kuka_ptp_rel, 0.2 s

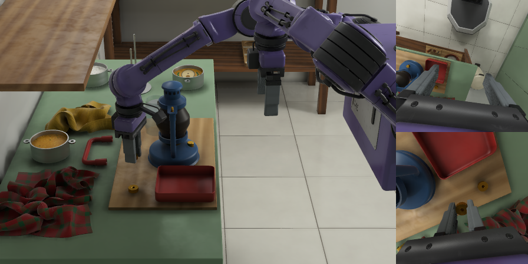R joints 109 5 17 50 0 -72 51, 653 -212 84, -1 0 -100, 35 94 0, 24. L joints 135 18 78 108 102 99 -128, 344 -18 331, 0 0 -100, 0 100 0, 94. Torso joints 733. Base. Camera 569 1257 972, -5 -87 -49, -100 6 0

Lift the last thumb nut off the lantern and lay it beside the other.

R: PTP_REL {A1 -4.42, A2 -1.05, A3 -1.66, A4 -4.11, A5 1.92, A6 1.32, A7 6.99}
R: GRIP(0.4)
